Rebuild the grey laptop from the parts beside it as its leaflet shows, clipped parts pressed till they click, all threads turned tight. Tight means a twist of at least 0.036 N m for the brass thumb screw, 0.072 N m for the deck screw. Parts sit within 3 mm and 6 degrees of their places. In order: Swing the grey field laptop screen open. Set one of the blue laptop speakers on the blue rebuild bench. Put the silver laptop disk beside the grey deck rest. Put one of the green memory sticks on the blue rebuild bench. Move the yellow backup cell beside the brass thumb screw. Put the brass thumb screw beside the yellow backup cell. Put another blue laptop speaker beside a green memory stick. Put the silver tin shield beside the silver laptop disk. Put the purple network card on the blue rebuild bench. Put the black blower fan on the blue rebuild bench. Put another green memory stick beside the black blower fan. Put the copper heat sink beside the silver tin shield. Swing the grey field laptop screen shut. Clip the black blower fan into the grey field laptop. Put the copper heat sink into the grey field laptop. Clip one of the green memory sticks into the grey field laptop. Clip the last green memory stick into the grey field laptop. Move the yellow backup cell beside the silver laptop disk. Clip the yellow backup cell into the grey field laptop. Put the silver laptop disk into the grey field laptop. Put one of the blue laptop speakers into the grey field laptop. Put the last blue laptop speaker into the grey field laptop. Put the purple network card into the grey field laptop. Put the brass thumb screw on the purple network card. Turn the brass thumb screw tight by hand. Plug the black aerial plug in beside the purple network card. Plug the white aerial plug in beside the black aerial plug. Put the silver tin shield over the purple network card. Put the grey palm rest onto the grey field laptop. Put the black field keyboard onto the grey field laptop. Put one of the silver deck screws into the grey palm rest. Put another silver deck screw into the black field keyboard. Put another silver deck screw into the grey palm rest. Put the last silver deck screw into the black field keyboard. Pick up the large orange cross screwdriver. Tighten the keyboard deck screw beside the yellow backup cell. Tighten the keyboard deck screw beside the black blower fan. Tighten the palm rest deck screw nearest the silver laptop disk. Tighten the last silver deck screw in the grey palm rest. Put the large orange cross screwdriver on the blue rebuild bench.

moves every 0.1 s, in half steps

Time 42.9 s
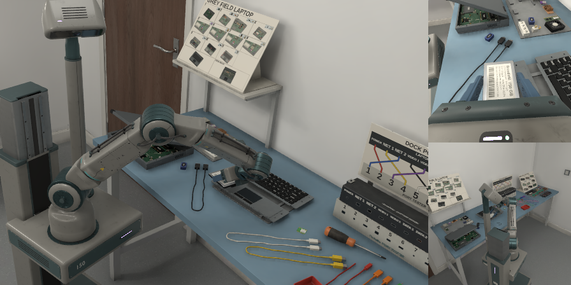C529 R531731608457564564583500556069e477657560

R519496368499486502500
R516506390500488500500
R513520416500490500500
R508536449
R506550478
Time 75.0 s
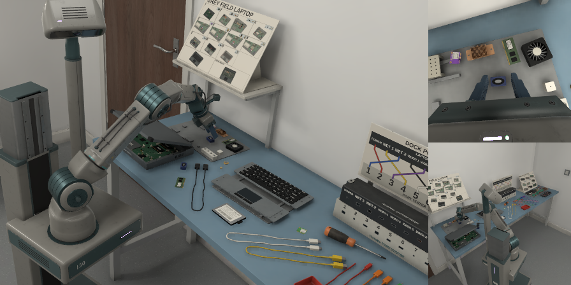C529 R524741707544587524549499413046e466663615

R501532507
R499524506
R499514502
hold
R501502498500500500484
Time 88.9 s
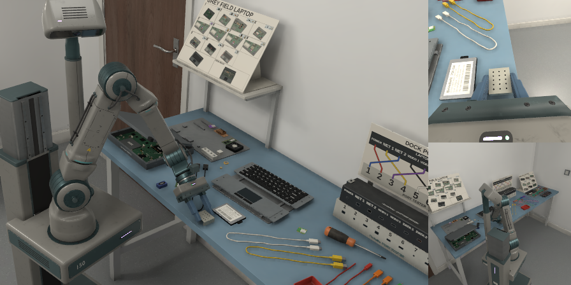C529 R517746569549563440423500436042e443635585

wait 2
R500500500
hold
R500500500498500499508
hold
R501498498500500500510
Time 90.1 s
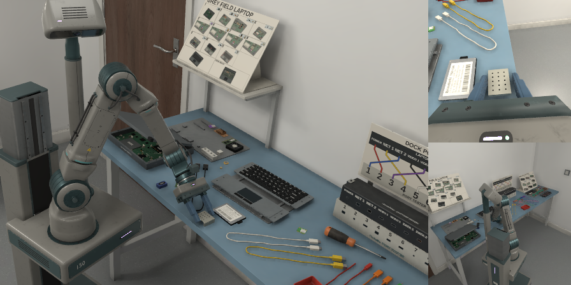C529 R517745569549562439423499436050e444635585

R500482500
R500458500
R500438504502498501500
R500434525503496504500
R502444554502490505487
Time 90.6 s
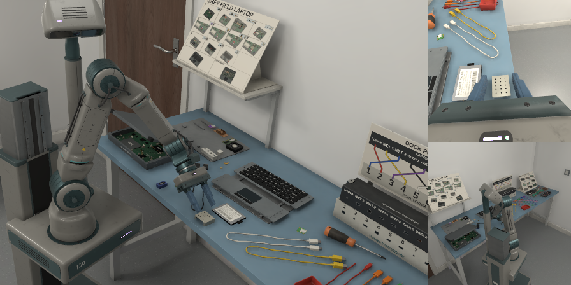C529 R517734571550563441424499435050e434631580

R506466591505482507500
R507488619506476510500
R507500635506472510500
R506506641507472508500e515512538
R506506641507472508500
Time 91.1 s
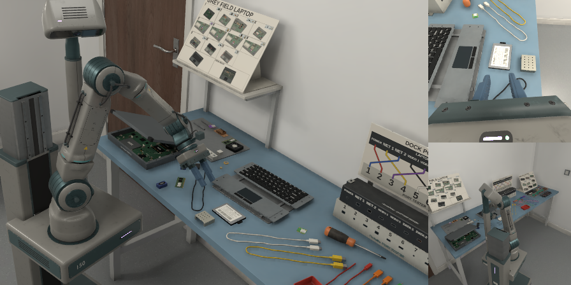C529 R519730602555570455439497421037e434632585

R507506642505470507500
R508504640506468506500
R507504642507468504500
R507504642505470503500
R507504642504470500500
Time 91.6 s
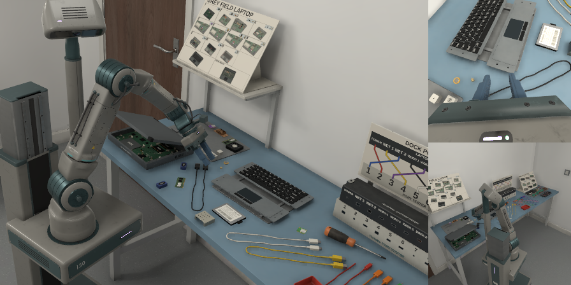C529 R521731640561575474464498407037e441637597

R506504641505468498500
R506502641504468497500
R507502642504468497500
R507502642503468495500
R508502640504468493500
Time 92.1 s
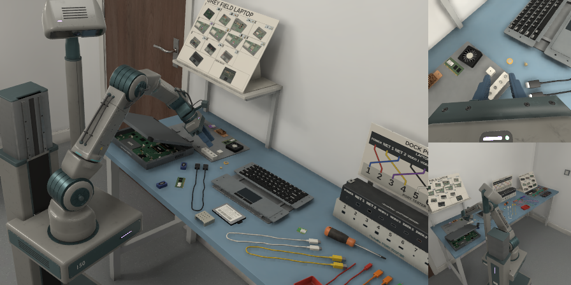C529 R522732678567574495491501400037e448647611

R508502640504468493500
R507502642502468492500
R507500642501470489500
R507500642502470488500
R509502638502470488500
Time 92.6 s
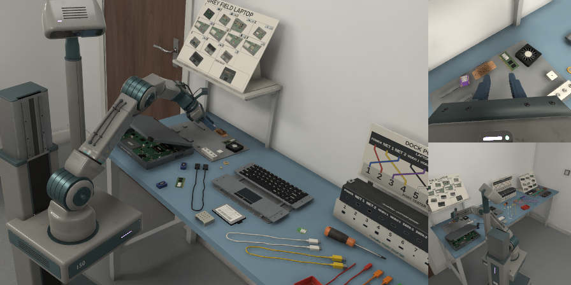C529 R524733716571569515519501402037e453664628

R509506622502474488500
R508512601502480488500
R505514565502486492500
R503514531501492494500
R503506511
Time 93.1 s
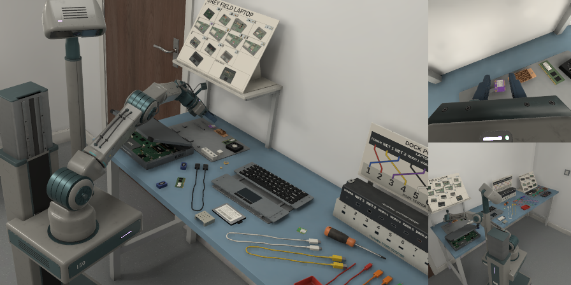C529 R525736738572564527535500406037e453681641

R501502503
hold
hold
hold
hold
R501510498
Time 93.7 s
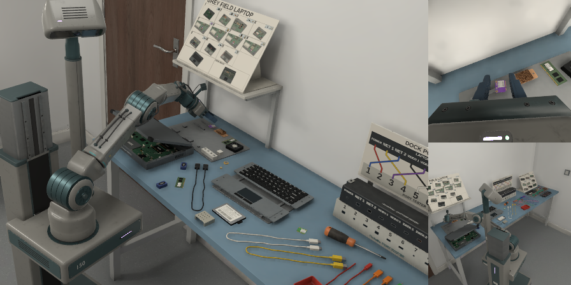C529 R525736738573563527535500406037e453681641

R501522498499500502500
R500530500
R502530501
R500524500
R500514500
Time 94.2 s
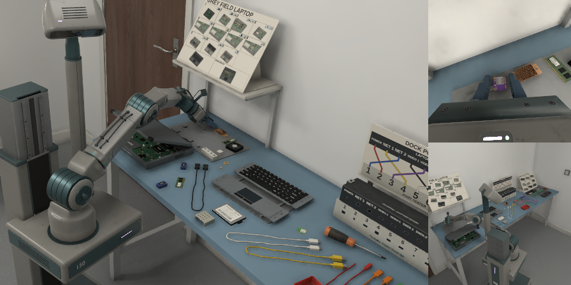C529 R525743738572563527535500406037e454684642

R498506499
R500502500500500500480
hold
hold
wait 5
R499498497
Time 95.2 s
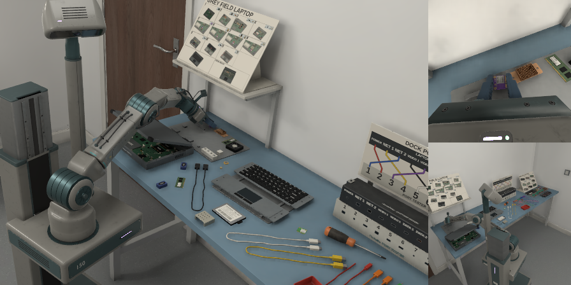C529 R525744738572564527535500406025e454684642

R499490497
R499478497
R498460487500502500500
R496448470500506500500
R493452434499512502500
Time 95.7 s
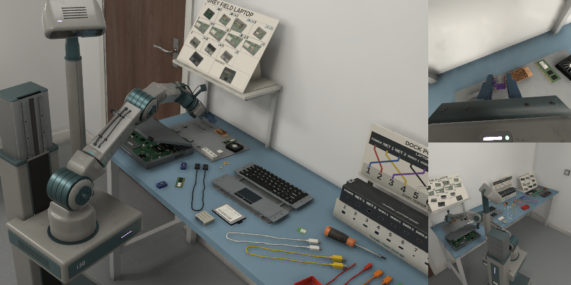C529 R525735734573563525532500405025e453679640

R487466401498520503500
R486476375496526503500
R484484362496528503500
R484490358497528501500
R483490355497530501500
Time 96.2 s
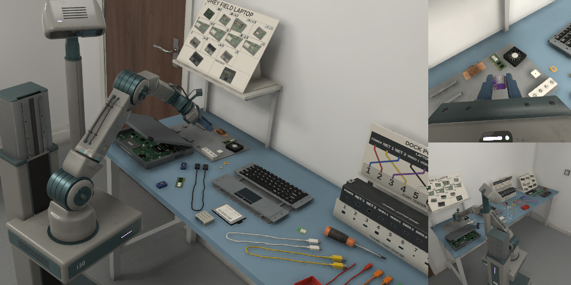C529 R521730700576564507511499401025e448655623

R482490357496530503500
R482490357498530503500
R482490357498530503500
R482490357496530503500
R478494357497534501500
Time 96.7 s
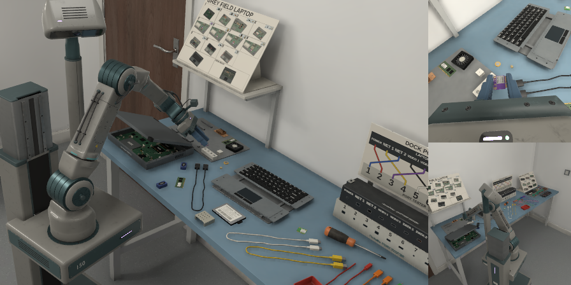C529 R516727662574566486484498401025e440641606

R472498358499536502500
R467500360500540500500
R463504358498544499500
R460506358498544499500
R459506360498544499500
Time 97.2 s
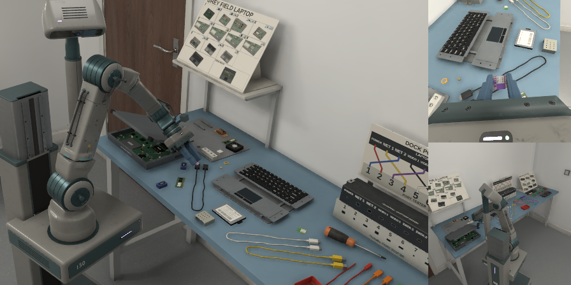C529 R507728624565565461449498414025e431633593

R458504359499544497500
R459506365499544497500
R465514384497538498500
R471524408497530498500
R483538445498520499500
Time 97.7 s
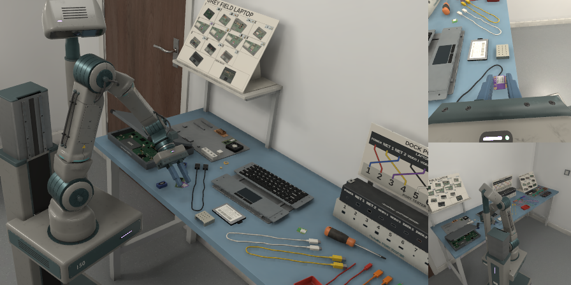C529 R497732594551563441424499435025e427630585

R492550473
R498556492e530516536
R499554497498500499500
R499542502
R500532500
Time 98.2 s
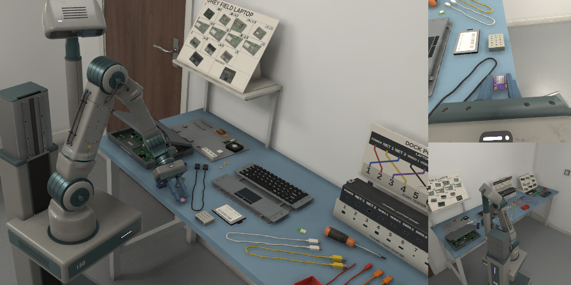C529 R497745593549562439423499436025e434634593

R500518500
R500508500
R500502500
hold
hold
R500500500500500500508
